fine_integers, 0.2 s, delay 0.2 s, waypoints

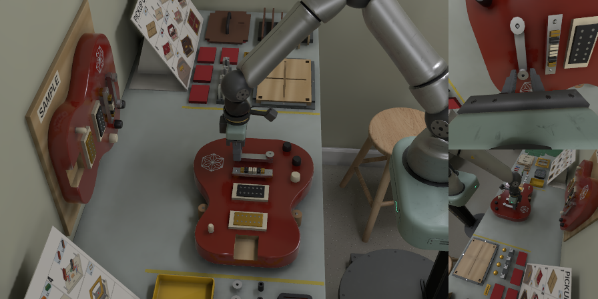R 551 -13 88, -1 0 -100, 1 100 0, 28. Base. Camera 461 1102 1207, 8 -70 -70, -100 -9 -2
55091,-1345,8751,-208,-31355,15,2833,0,0,0

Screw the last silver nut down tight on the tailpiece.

55110,-1374,8806,-299,-31354,0,33,-5,67,0
